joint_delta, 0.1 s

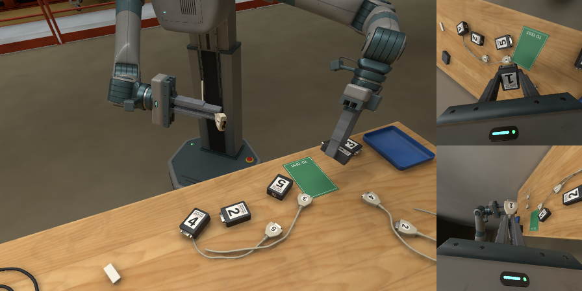R joints 40 -13 -39 77 -97 63 25, 545 349 244, -18 97 -15, 18 -12 -98, 7. L joints -32 69 38 103 -97 73 -106, 468 642 149, 42 -16 -89, -87 22 -45, 49. Torso joints 755. Camera 1059 636 645, -66 -37 -65, -43 90 -7

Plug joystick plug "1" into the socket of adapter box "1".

R474502512522522503602493 L558473459532549429515490
